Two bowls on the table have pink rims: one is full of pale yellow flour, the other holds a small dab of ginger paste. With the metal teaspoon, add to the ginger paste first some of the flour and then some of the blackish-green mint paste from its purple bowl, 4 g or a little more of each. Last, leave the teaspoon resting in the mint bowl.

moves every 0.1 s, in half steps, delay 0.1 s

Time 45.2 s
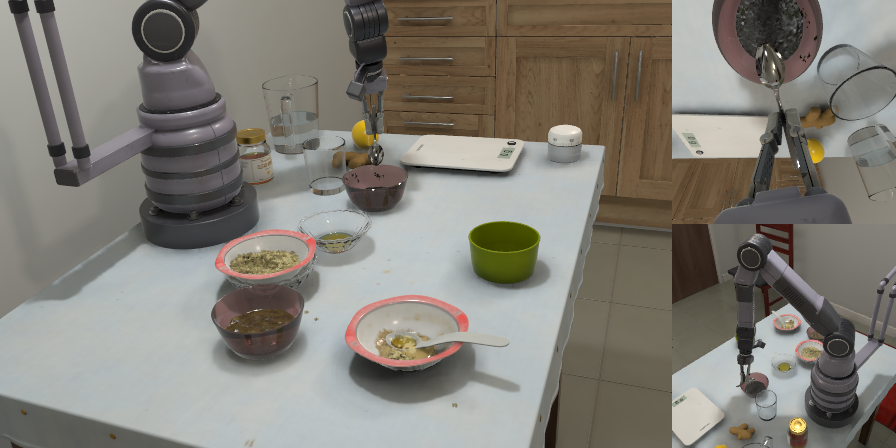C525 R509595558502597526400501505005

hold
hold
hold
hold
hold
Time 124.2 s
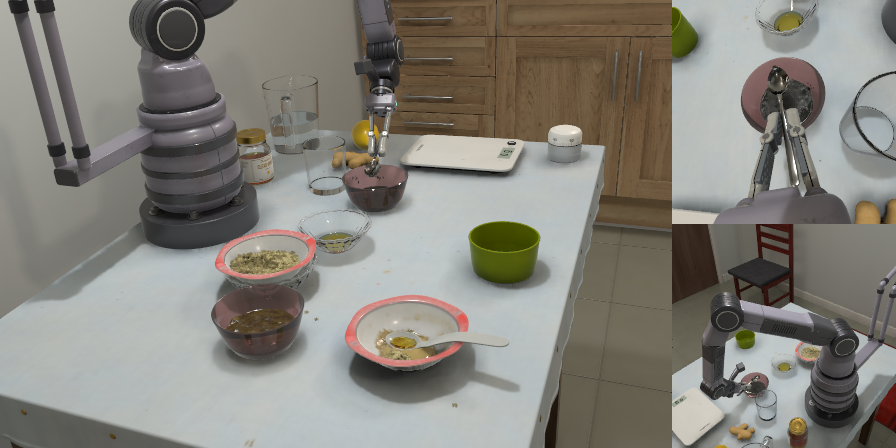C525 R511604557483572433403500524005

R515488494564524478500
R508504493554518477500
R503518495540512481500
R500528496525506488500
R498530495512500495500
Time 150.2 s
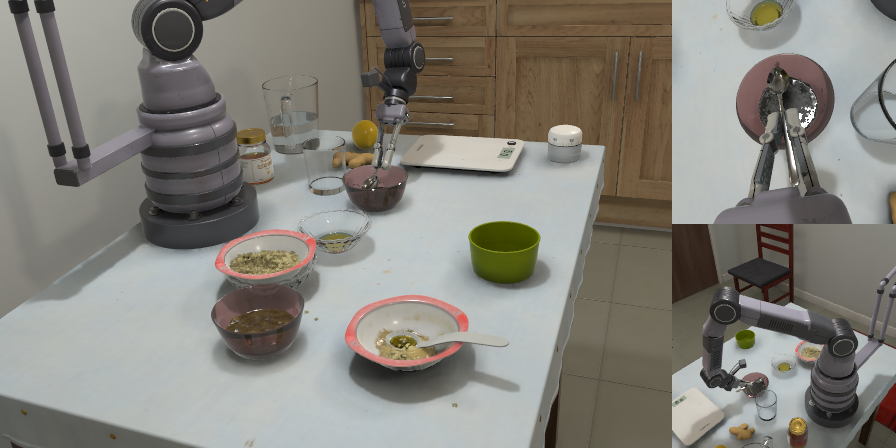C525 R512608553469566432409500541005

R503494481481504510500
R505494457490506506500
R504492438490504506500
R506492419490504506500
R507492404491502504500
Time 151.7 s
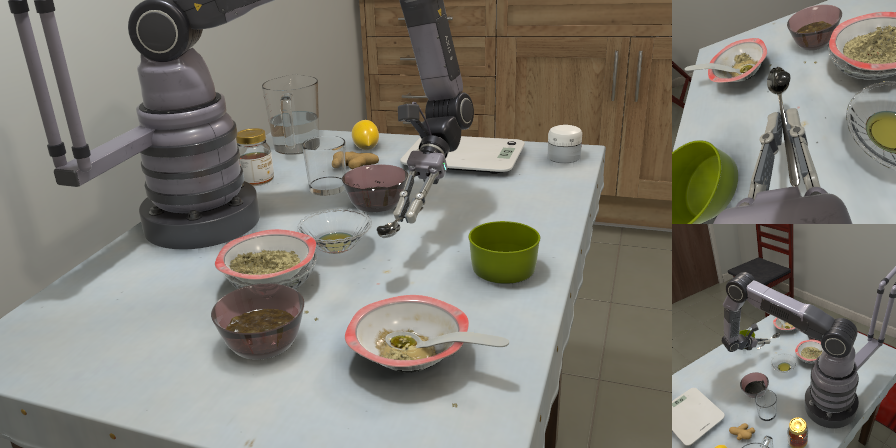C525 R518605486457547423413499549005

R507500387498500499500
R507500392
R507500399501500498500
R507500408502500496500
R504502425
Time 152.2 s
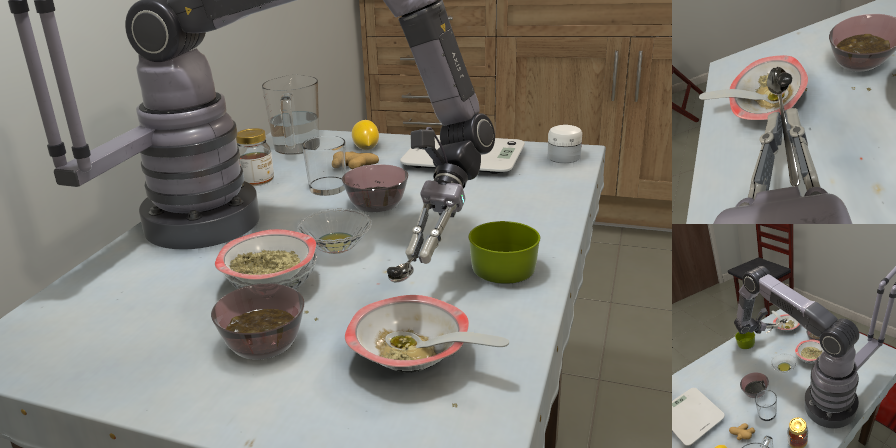C525 R520605456457548423413499549005

R502502442501498498500
R502500462503500499500
R502500476
R502500488
hold
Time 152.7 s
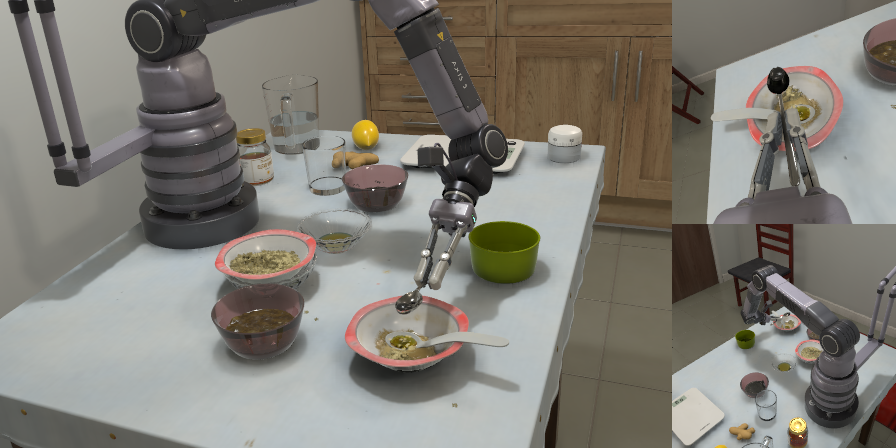C525 R521606442457550425413500549005

R500500500
hold
hold
hold
hold
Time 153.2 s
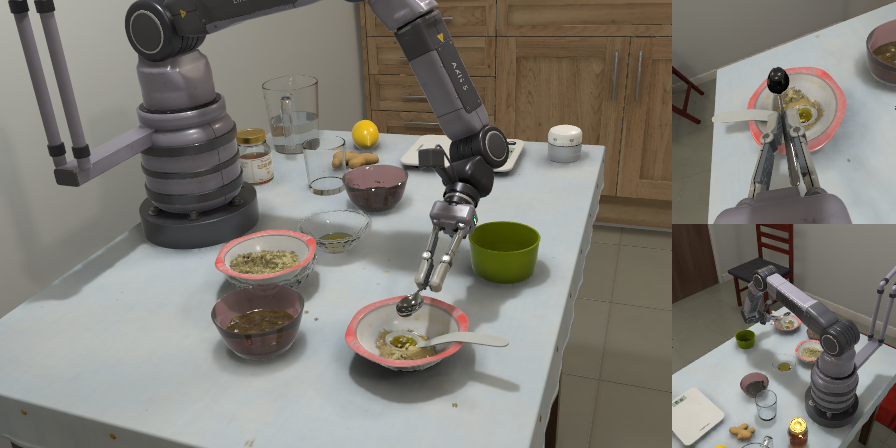C525 R521606441457550424413500549005

hold
hold
hold
hold
hold
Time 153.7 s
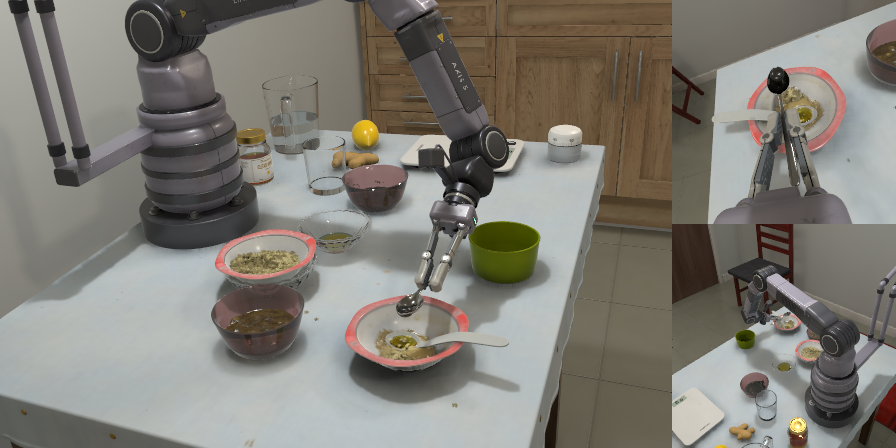C525 R521606441457550424413500549005

hold
hold
hold
hold
hold
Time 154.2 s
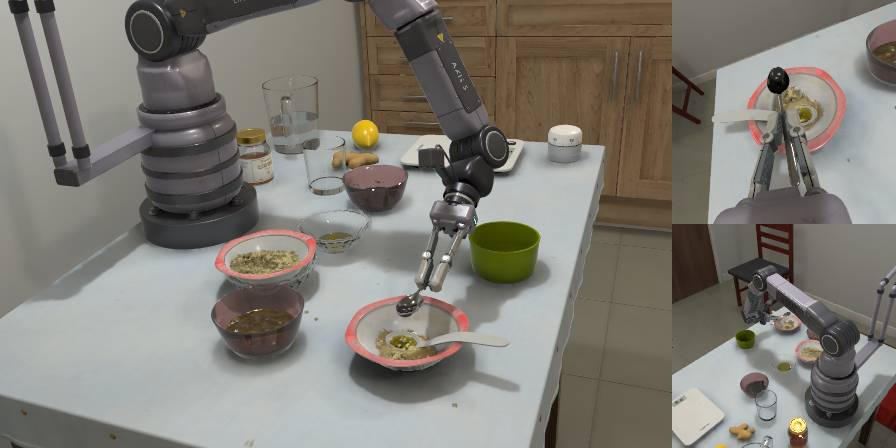C525 R521606441457550424413500549005

hold
hold
hold
hold
hold
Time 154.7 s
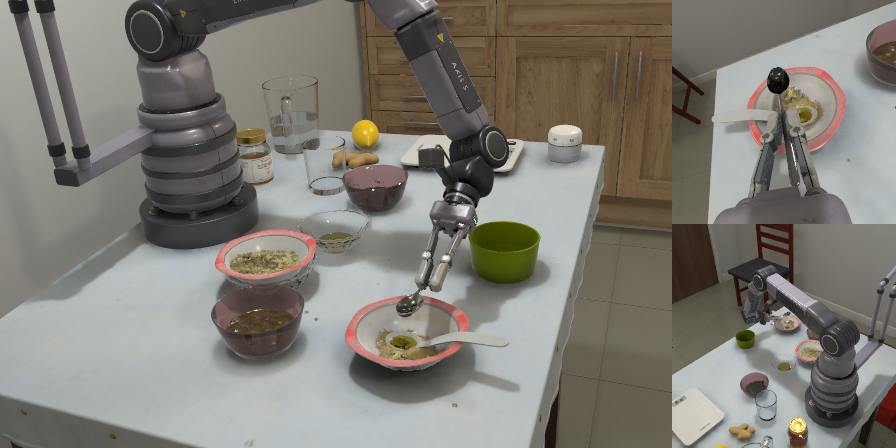C525 R521606441457550424413500549005

hold
hold
hold
hold
hold
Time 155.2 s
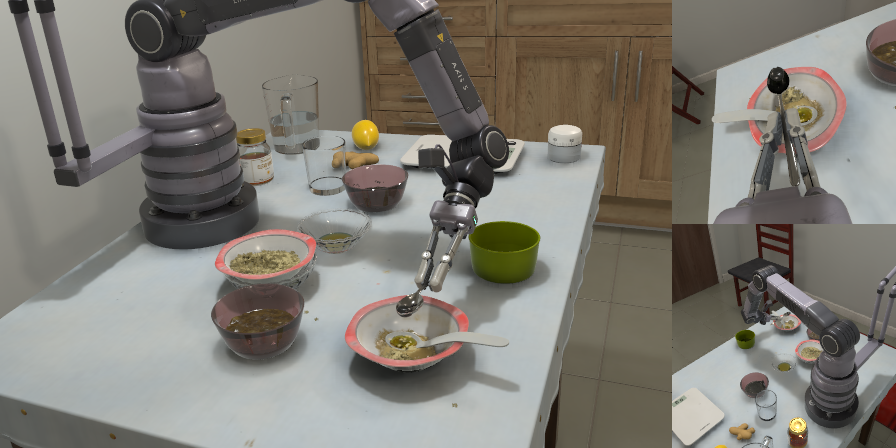C525 R521606441457550424413500549005

hold
hold
hold
hold
hold
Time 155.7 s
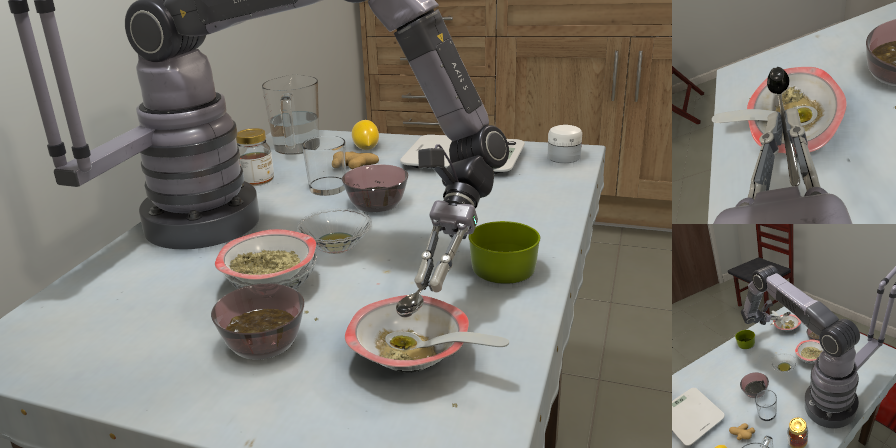C525 R521606441457550424413500549005

hold
hold
hold
hold
hold
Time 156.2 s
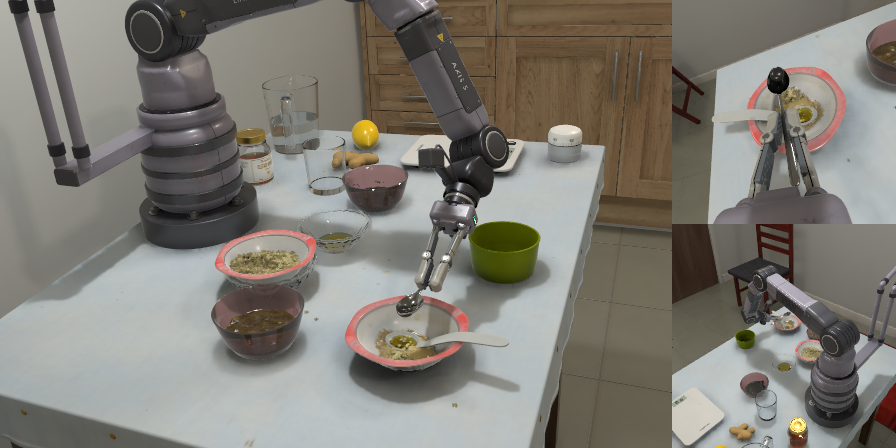C525 R521606441457550424413500549005

hold
hold
hold
hold
hold
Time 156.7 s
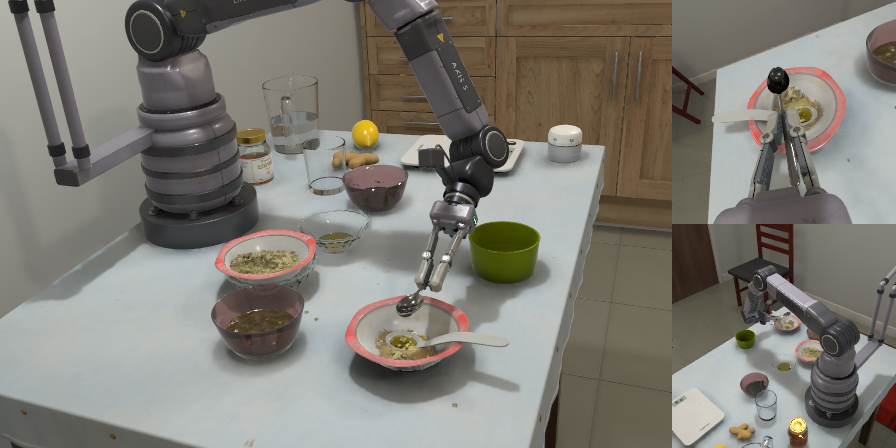C525 R521606441457550424413500549005

hold
hold
hold
hold
hold
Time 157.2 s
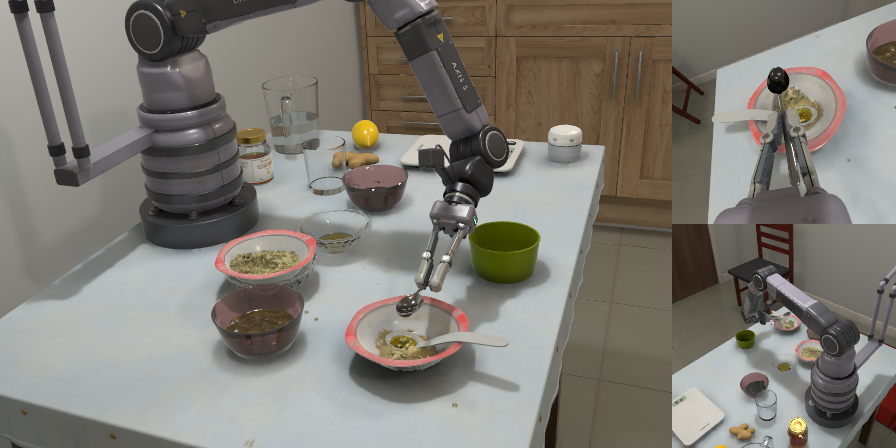C525 R521606441457550424413500549005

hold
hold
hold
hold
hold
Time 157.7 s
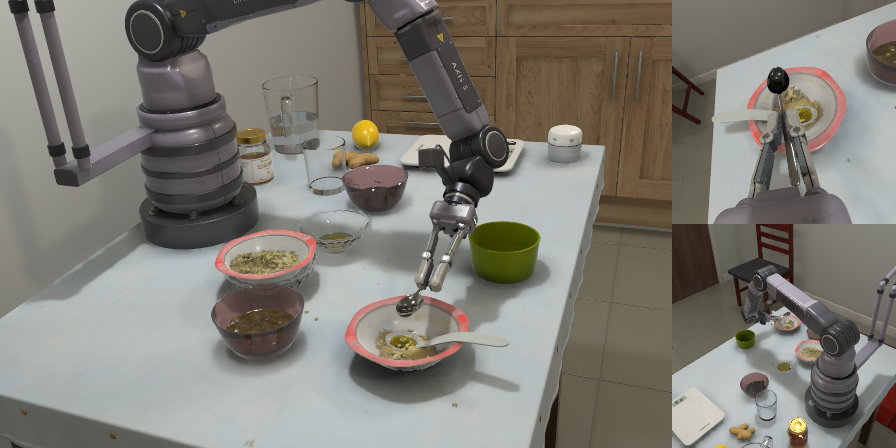C525 R521606441457550424413500549005

hold
hold
hold
hold
hold
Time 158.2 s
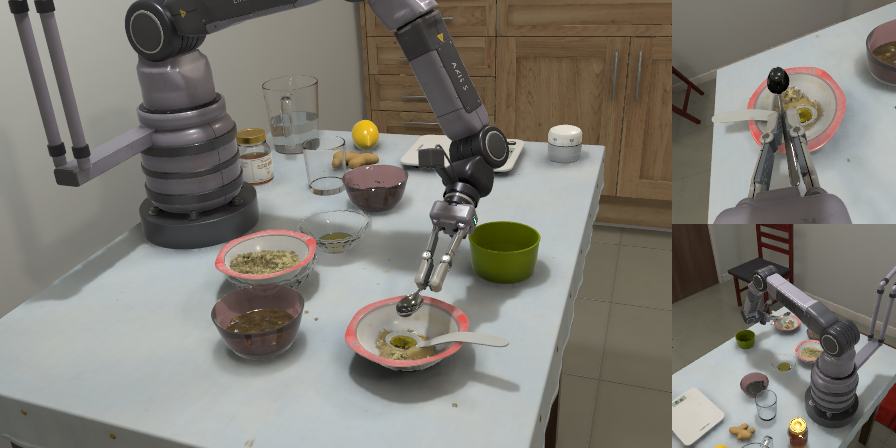C525 R521606441457550424413500549005

hold
hold
hold
hold
hold
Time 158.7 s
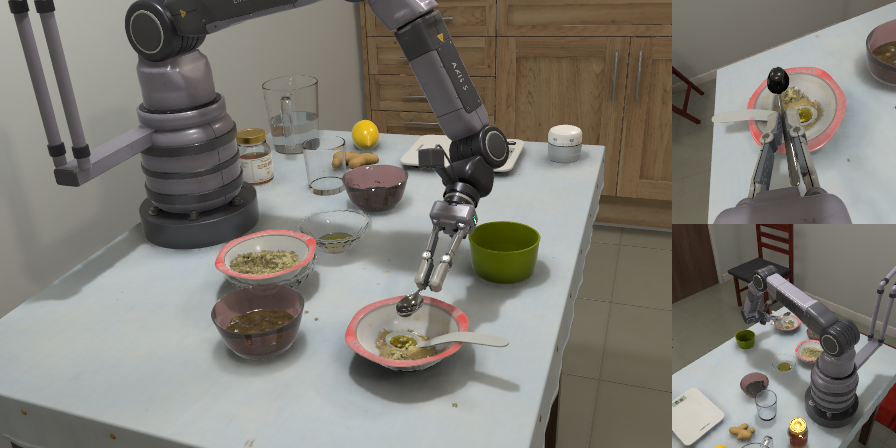C525 R521606441457550424413500549005

hold
hold
hold
hold
hold
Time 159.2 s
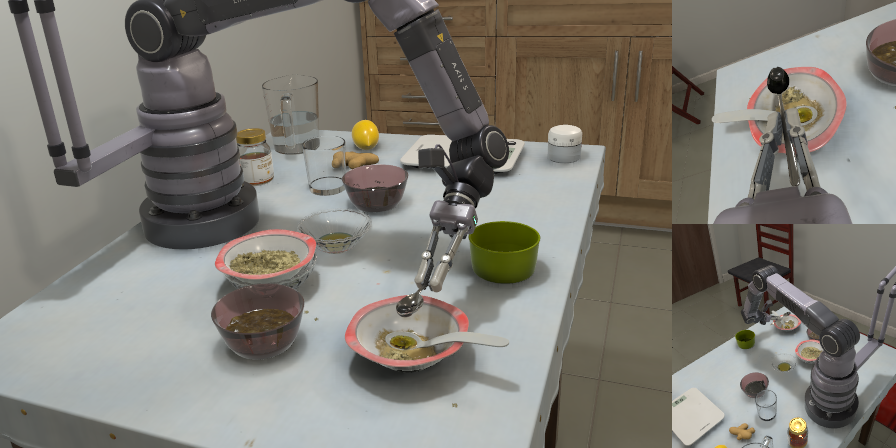C525 R521606441457550424413500549005

hold
hold
hold
hold
hold
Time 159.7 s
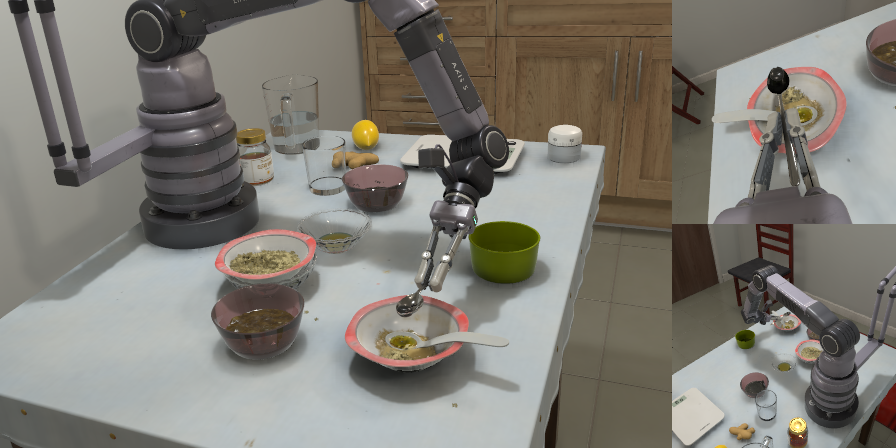C525 R521606441457550424413500549005

hold
hold
hold
hold
hold
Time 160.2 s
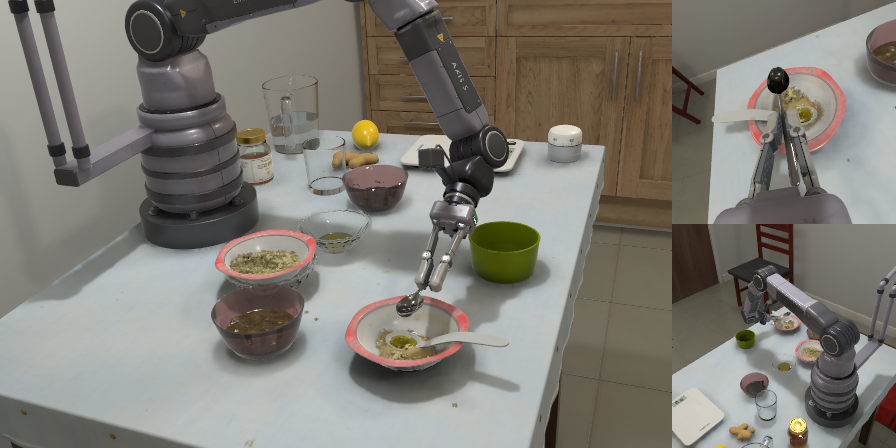C525 R521606441457550424413500549005

hold
hold
hold
hold
hold
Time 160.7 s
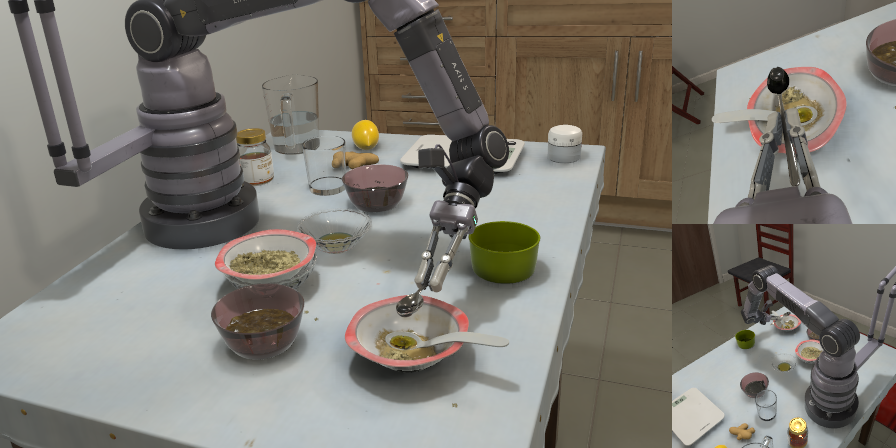C525 R521606441457550424413500549005

hold
hold
hold
hold
hold
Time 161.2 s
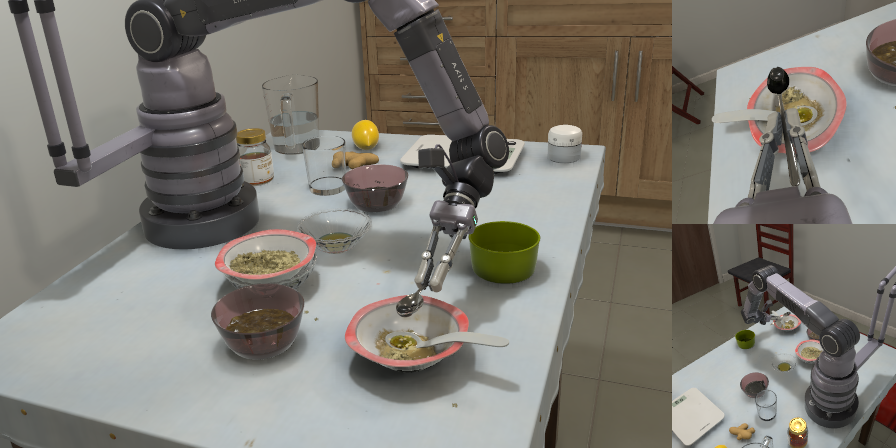C525 R521606441457550424413500549005

hold
hold
hold
hold
hold
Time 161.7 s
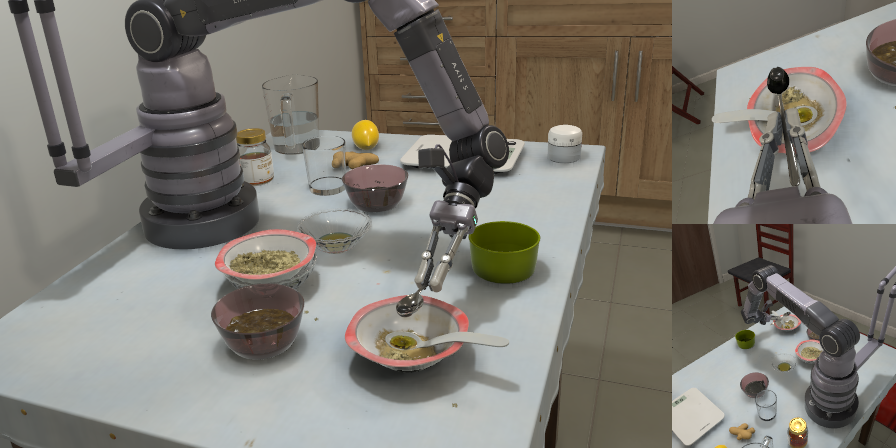C525 R521606441457550424413500549005

hold
hold
hold
hold
hold
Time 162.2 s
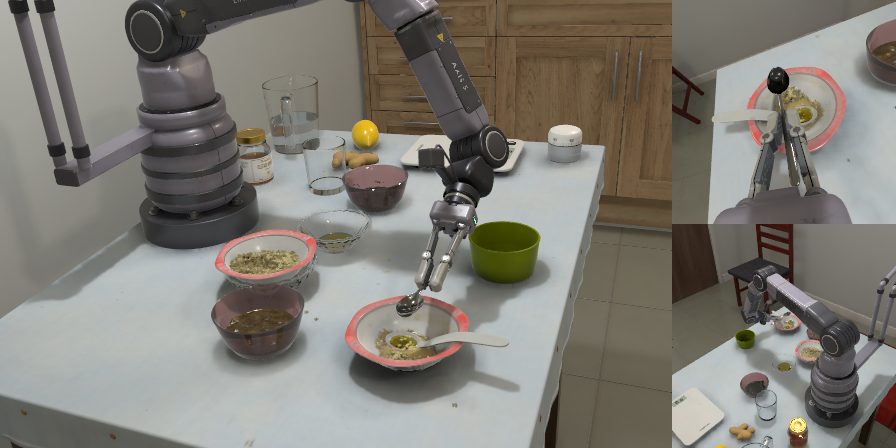C525 R521606441457550424413500549005

hold
hold
hold
hold
hold
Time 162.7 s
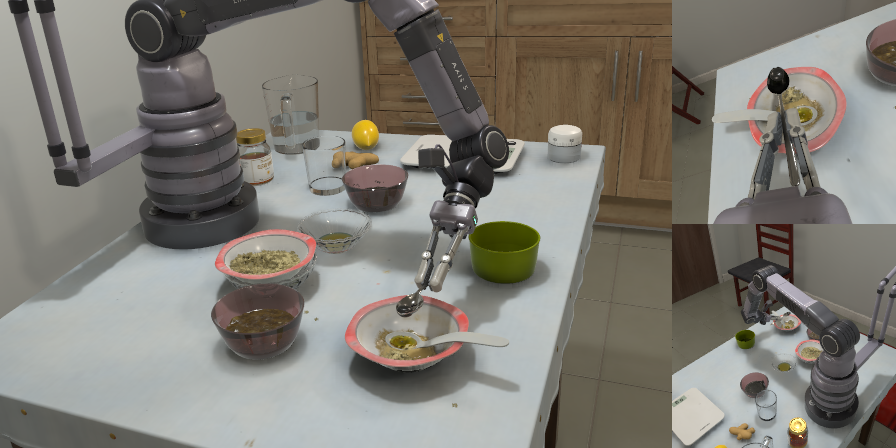C525 R521606441457550424413500549005

hold
hold
hold
hold
hold
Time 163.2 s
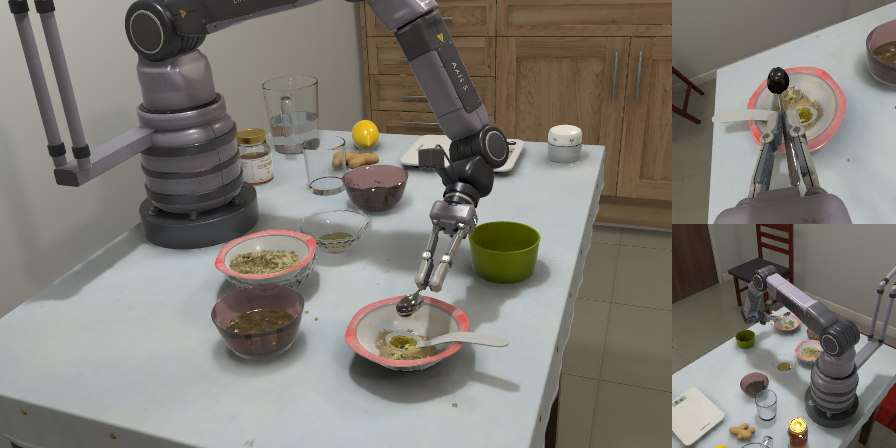C525 R521606441457550424413500549005

hold
hold
hold
hold
hold
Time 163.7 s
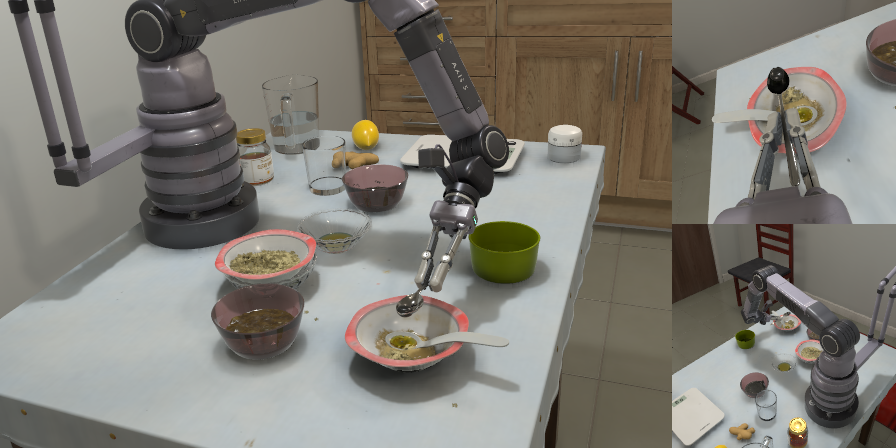C525 R521606441457550424413500549005

hold
hold
hold
hold
hold
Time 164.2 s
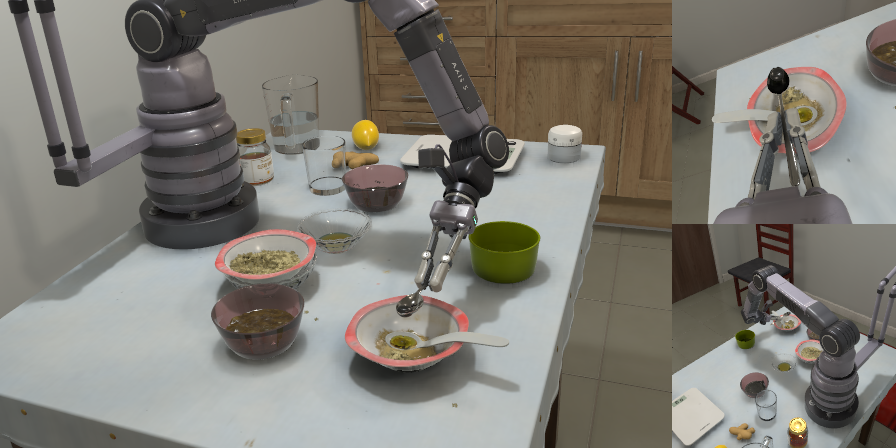C525 R521606441457550424413500549005

hold
hold
hold
hold
hold
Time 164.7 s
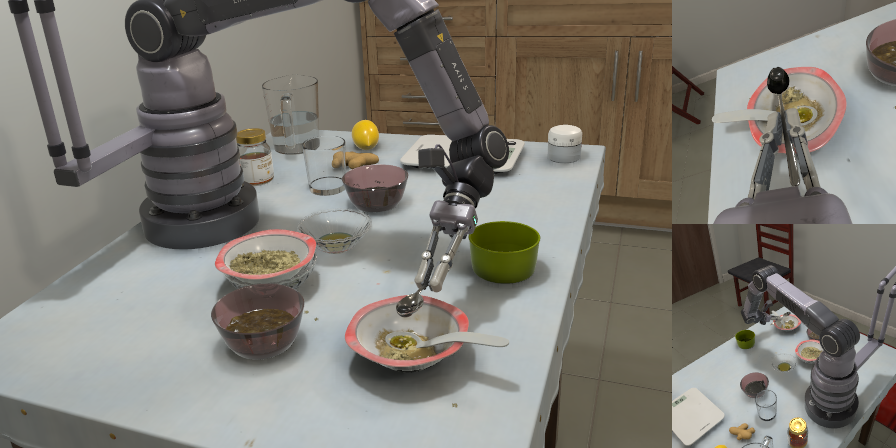C525 R521606441457550424413500549005

hold
hold
hold
hold
hold
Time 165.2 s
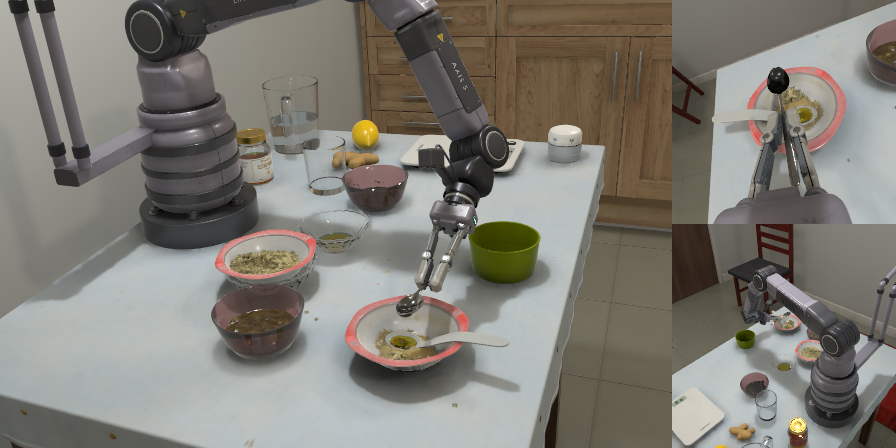C525 R521606441457550424413500549005

hold
hold
hold
hold
hold
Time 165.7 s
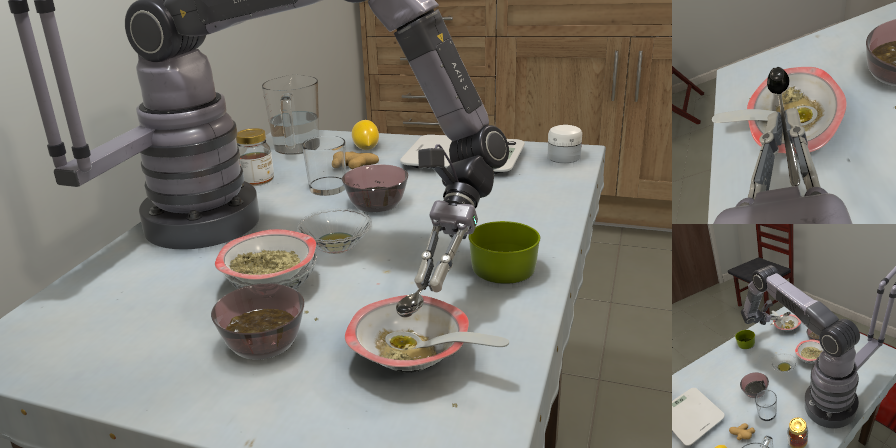C525 R521606441457550424413500549005

hold
hold
hold
hold
hold
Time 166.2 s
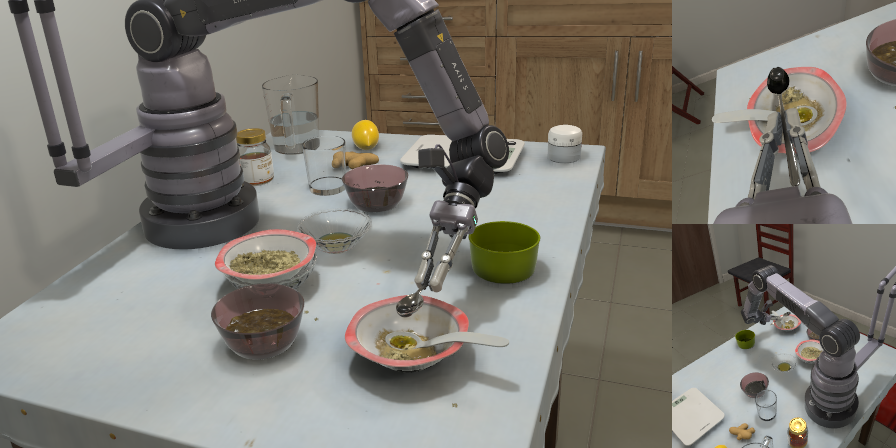C525 R521606441457550424413500549005

hold
hold
hold
hold
hold
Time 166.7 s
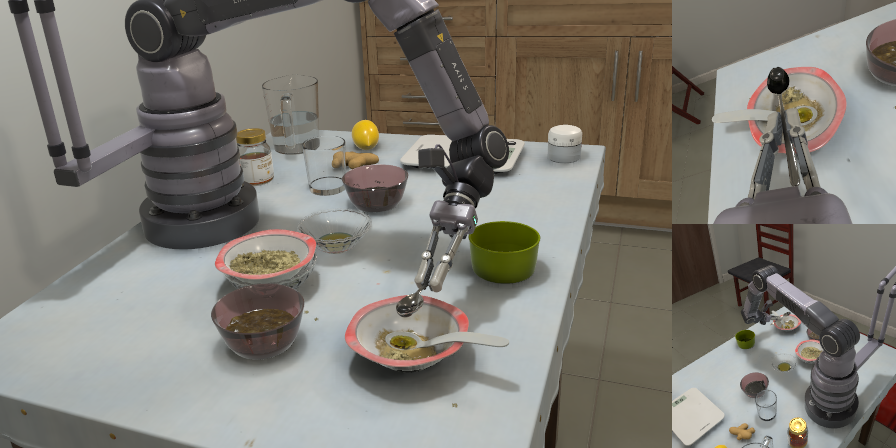C525 R521606441457550424413500549005

hold
hold
hold
hold
hold
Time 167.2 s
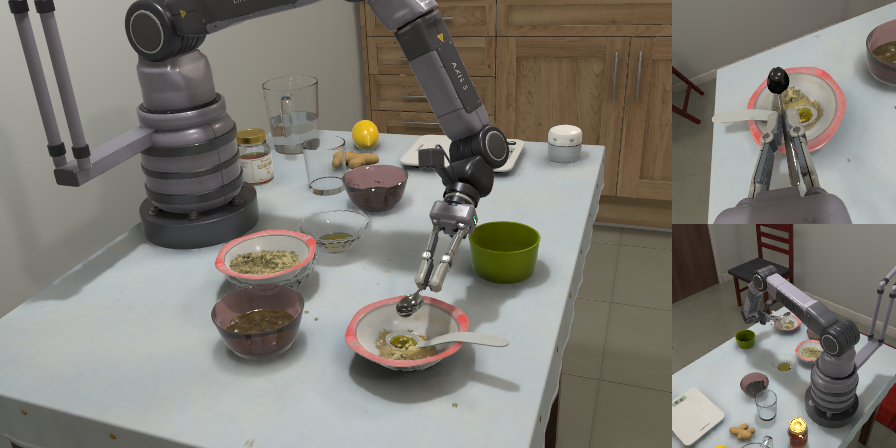C525 R521606441457550424413500549005

hold
hold
hold
hold
hold
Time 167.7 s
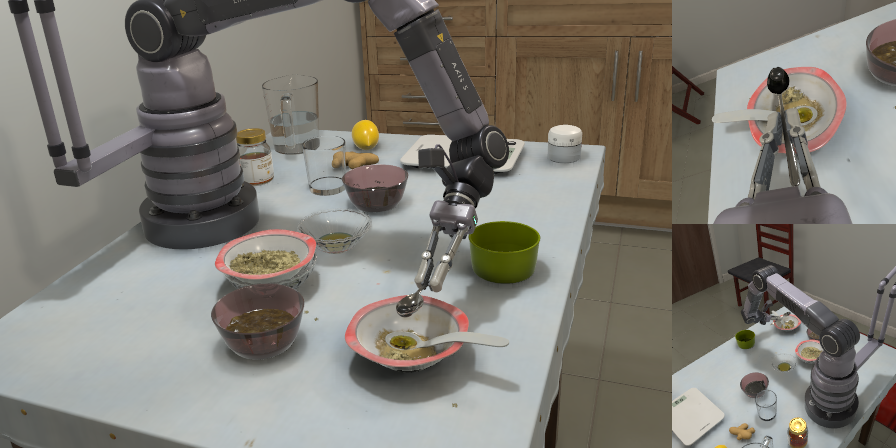C525 R521606441457550424413500549005

hold
hold
hold
hold
hold
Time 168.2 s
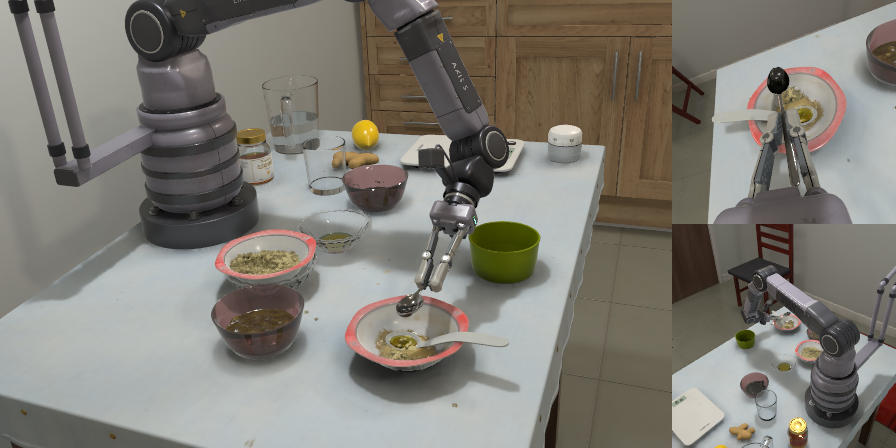C525 R521606441457550424413500549005

hold
hold
hold
hold
hold
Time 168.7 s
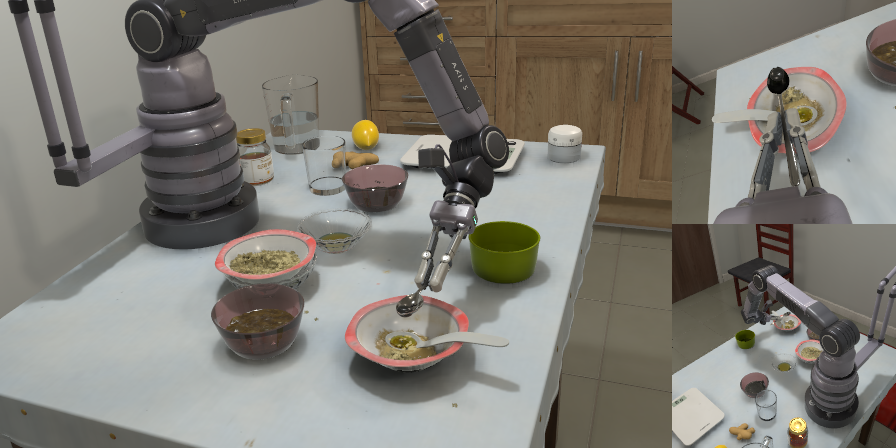C525 R521606441457550424413500549005

hold
hold
hold
hold
hold
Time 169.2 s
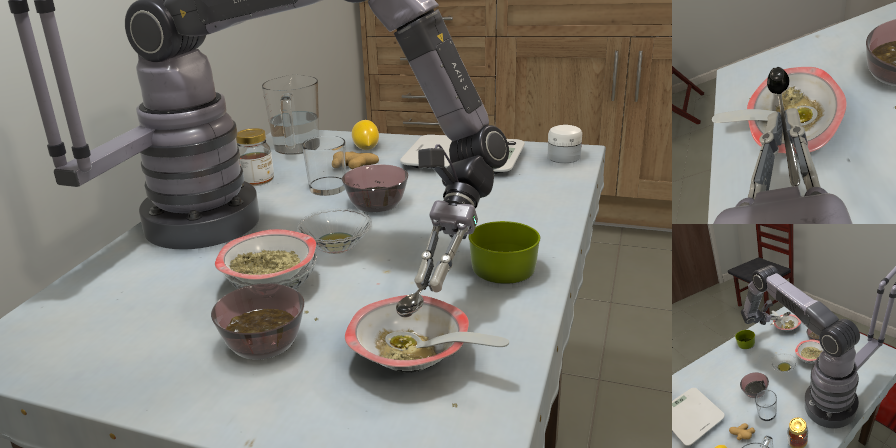C525 R521606441457550424413500549005

hold
hold
hold
hold
hold
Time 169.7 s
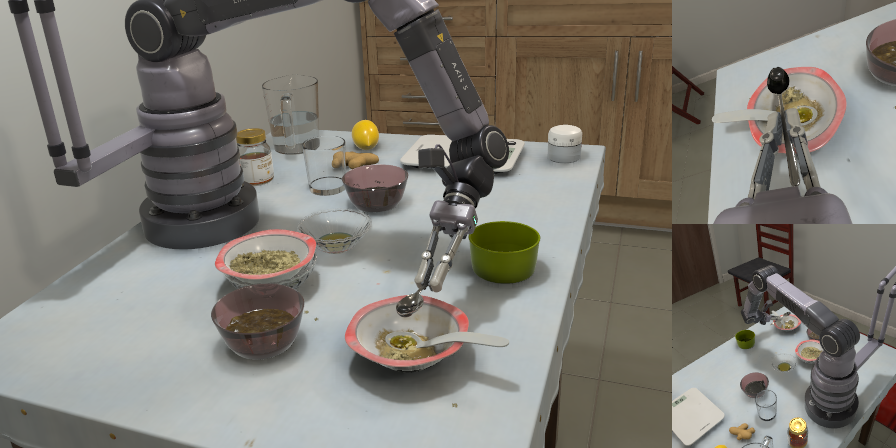C525 R521606441457550424413500549005

hold
hold
hold
hold
hold
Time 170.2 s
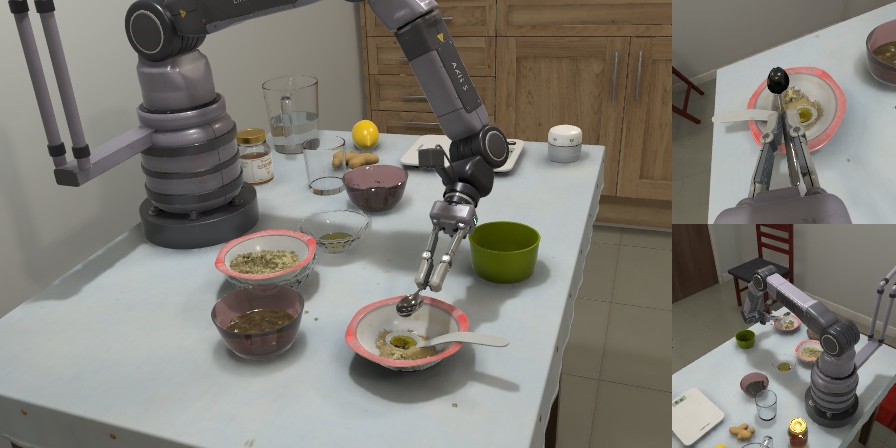C525 R521606441457550424413500549005

hold
hold
hold
hold
hold
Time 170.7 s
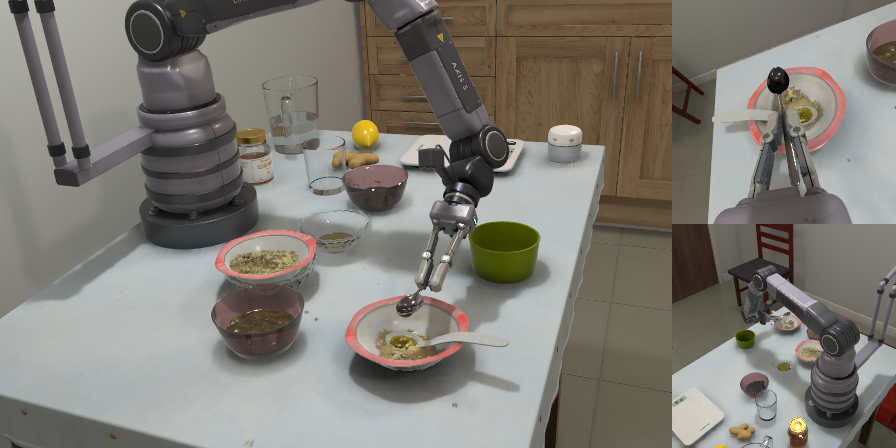C525 R521606441457550424413500549005

hold
hold
hold
hold
hold
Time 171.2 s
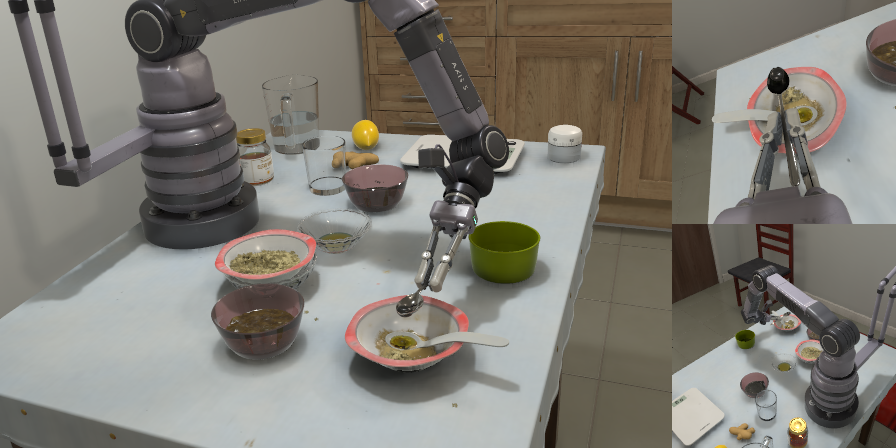C525 R521606441457550424413500549005

hold
hold
hold
hold
hold
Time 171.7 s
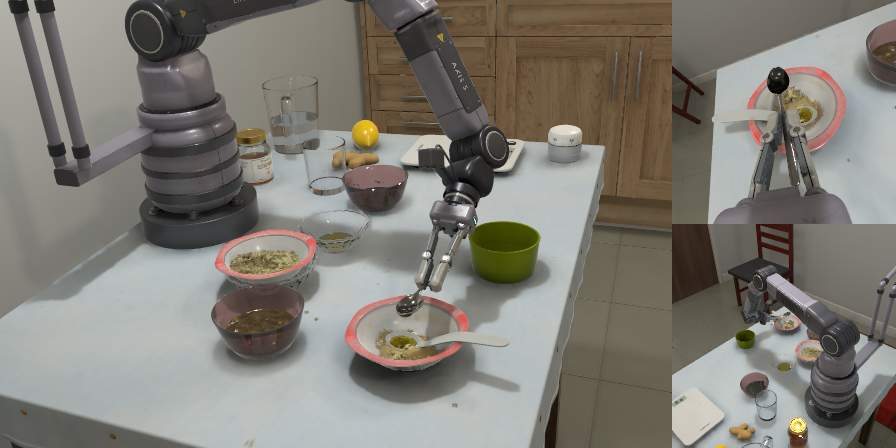C525 R521606441457550424413500549005

hold
hold
hold
hold
hold
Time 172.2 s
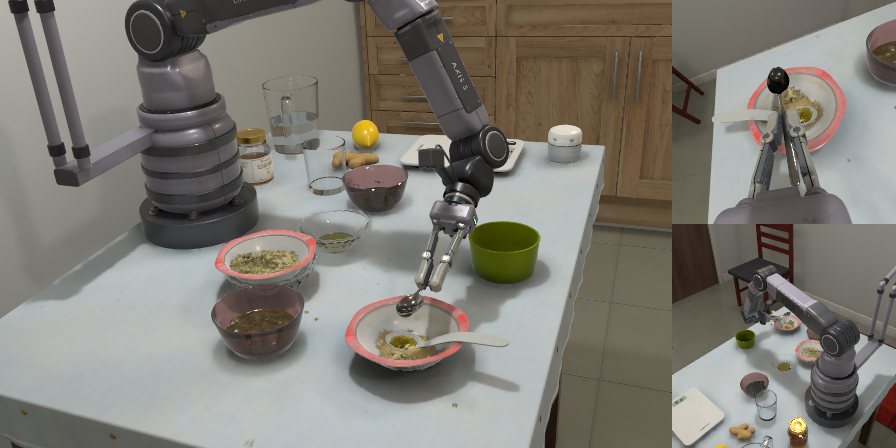C525 R521606441457550424413500549005

hold
hold
hold
hold
hold
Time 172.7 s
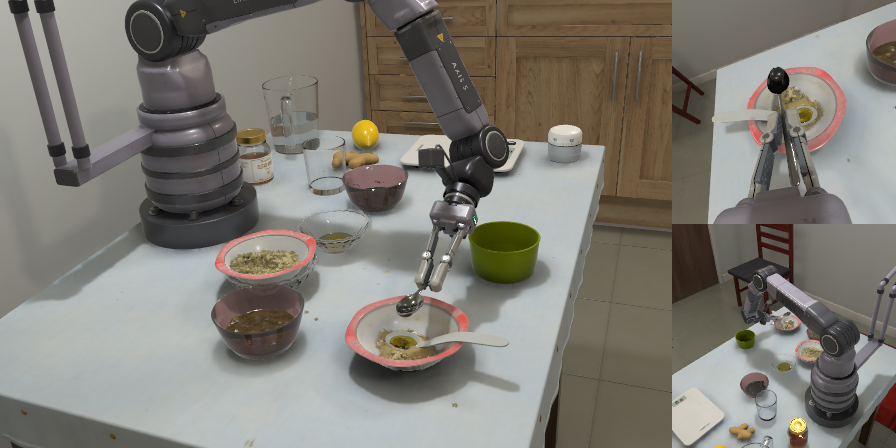C525 R521606441457550424413500549005

hold
hold
hold
hold
R502498501508502498500
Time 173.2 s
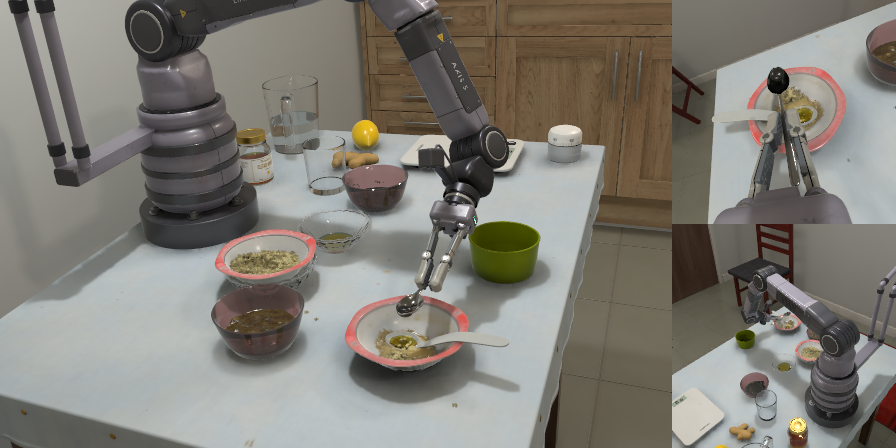C525 R521606441457550424413500549005

R503496499515506492500
R504492497527506488500
R502492496538506484500
R499488493546506477500
R497486489552504471500
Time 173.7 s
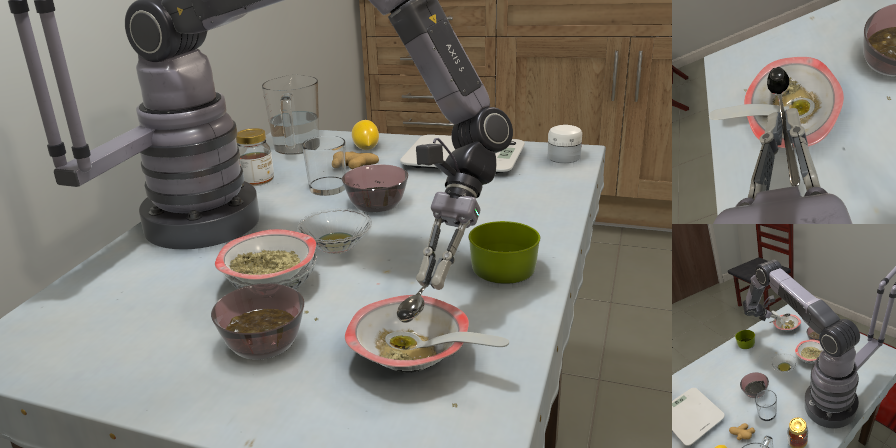C525 R521604441460570441415496553005

R492484485554502468500
R488482480552500467500
R485482474549502465500
R482484470549506465500
R481486469549506468500
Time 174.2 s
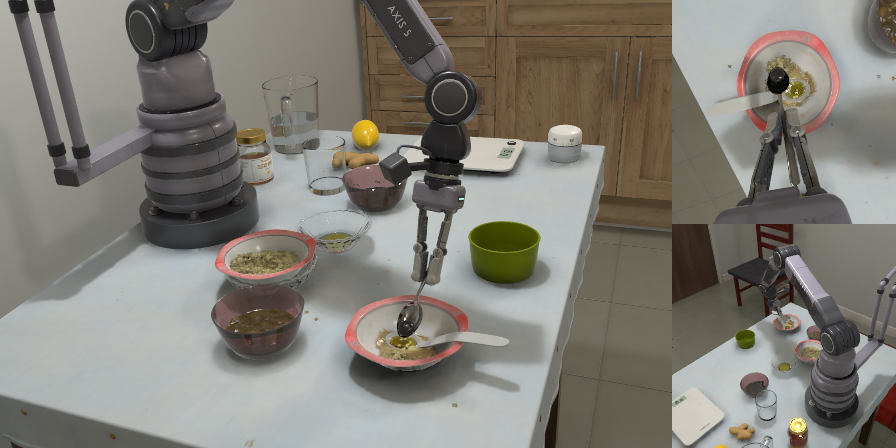C525 R519600436482596478416496553005

R480486466552502467500
R478488465550500466500
R475490466547498464500
R477496471541494467500
R480498478530494473500
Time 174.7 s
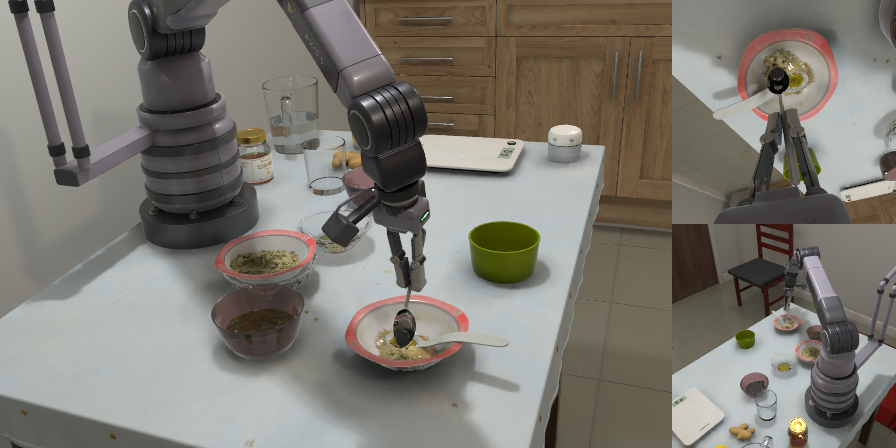C525 R514597427512596523416497554005

R487500486519494483500
R493500492510494490500
R497500496505496496500
hold
R499500502499500502500
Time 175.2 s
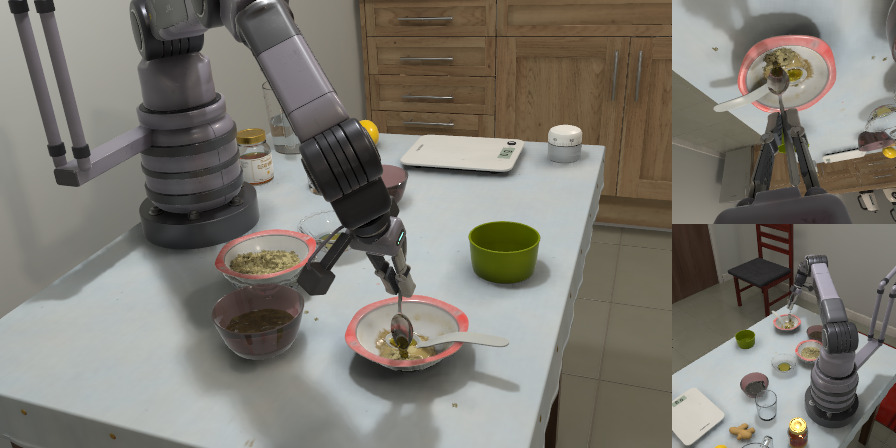C525 R511596423525588540413502550005

R501500503498502504500
R506500506491504509500
R511498513482506515500
R518498521471506523500
R522500526464504528500
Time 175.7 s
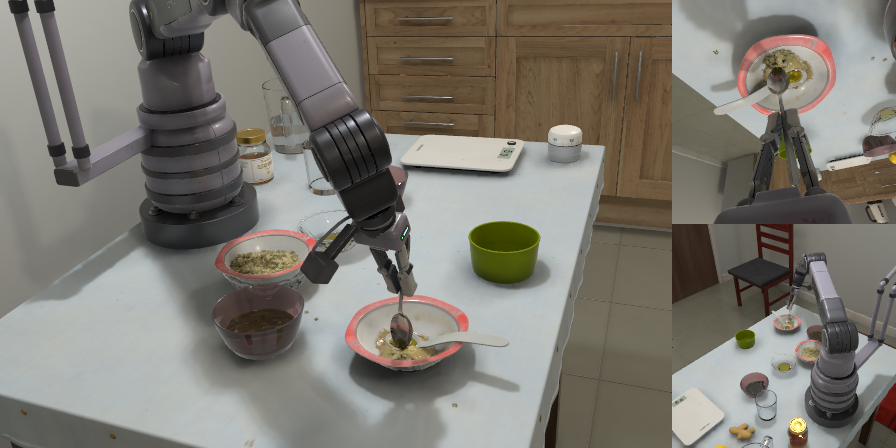C525 R512596425520592534414500552005

R524502531457500533500
R524504536451498535500
R522506535450496534500
R520508534451494532500
R519510533451496531500
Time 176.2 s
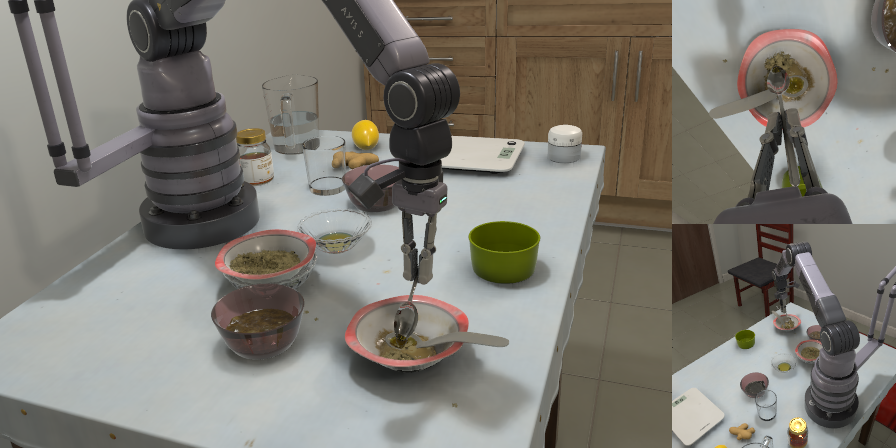C525 R517598433491599494415496553005

R518508535454496530500
R514500546459498525500
R507494563464498519500
R501490585473498512500
R498488604481496506500
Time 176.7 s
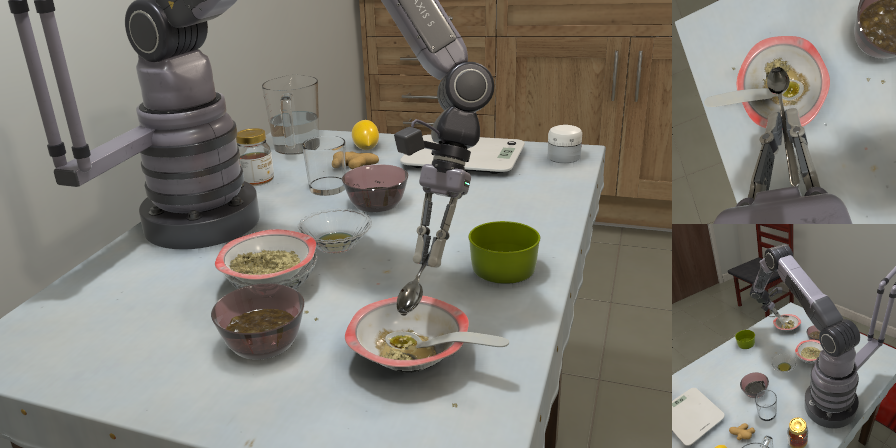C525 R521598446469584456414496551005

R498492617487496502500
R496496625
R494498629498498499500
R495500627
R496500628
